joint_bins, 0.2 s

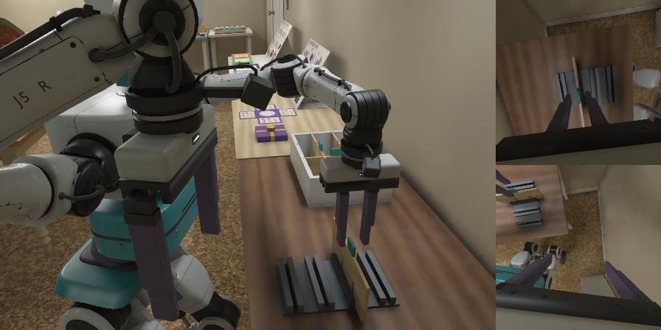R joints -6 113 42 110 126 -112 37, 307 -372 306, 0 0 -100, 0 -100 0, 128. L joints 103 -5 -96 59 105 -91 -9, 501 -65 130, 0 0 -100, -96 -29 0, 34. Torso joints 286. Base. Camera 460 -678 592, -23 86 -45, 97 23 -5

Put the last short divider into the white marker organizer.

128 128 128 128 128 128 128 255 121 130 125 133 123 134 131 68 128 128 128 128
